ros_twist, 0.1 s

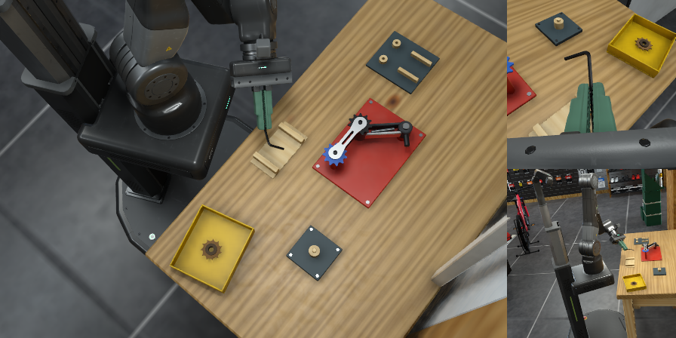R 300 -40 129, 26 -79 -56, -89 -42 19, 3. Camera 494 -456 1109, -18 31 -94, 96 28 -9

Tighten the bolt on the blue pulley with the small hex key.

twist: {linear: {x: 0.064, y: 0.006, z: 0.016}, angular: {x: -0.30, y: 0.46, z: 0.41}}
gripper: {position: 0.000}
